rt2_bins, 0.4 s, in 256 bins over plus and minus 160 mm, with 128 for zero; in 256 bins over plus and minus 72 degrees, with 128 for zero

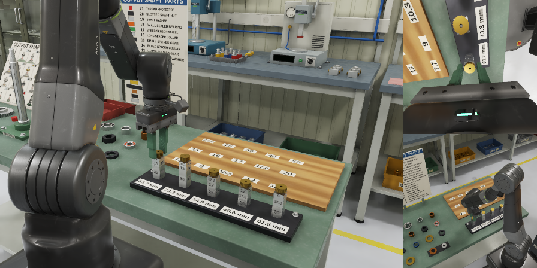R 419 73 83, 0 0 -100, -100 8 0, 32. Base. Camera -263 -441 468, 81 45 -37, 50 -87 2

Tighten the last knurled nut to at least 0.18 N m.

0 128 128 127 128 128 215 180 128 128 128
